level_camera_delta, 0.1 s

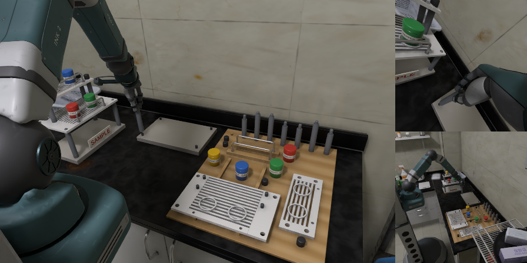R -257 454 911, -2 100 1, 4 -1 100, 9, tips 15 36 125, 22 60 126, 3 60 125. Base. Camera 601, -3 53 84, 100 6 0

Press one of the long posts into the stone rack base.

R500509500500500501491t499513496i499495498m501493497 B500500500
